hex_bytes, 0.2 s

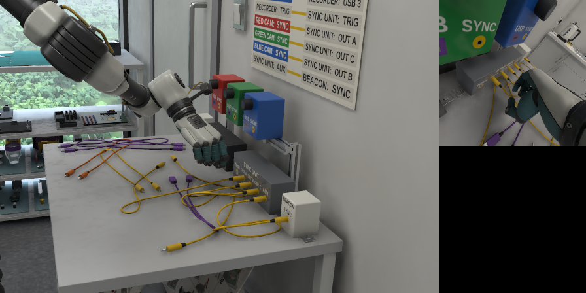R -2 438 1153, 19 98 1, 64 -12 -76, 7, tips 18 31 106, 18 63 108, 6 43 74, -10 40 66, -22 39 60. Base. Camera 494, 1 31 95, 100 -3 0

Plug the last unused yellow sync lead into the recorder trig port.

7FF7AB802929674568ED8800800800800800800800800800800800800800800800800800800
